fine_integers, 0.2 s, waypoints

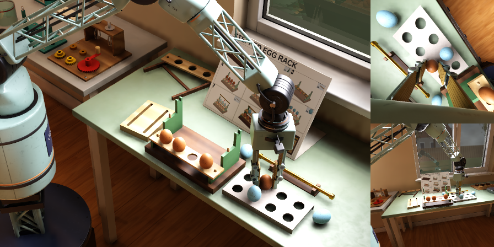R 815 -453 50, 0 0 -100, -99 17 0, 43. Base. Camera 321 -1686 1390, 14 75 -65, 98 -18 1
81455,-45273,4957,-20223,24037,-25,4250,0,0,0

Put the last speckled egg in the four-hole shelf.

81441,-45271,5253,-20220,24037,-33,4041,-3,-2,-3
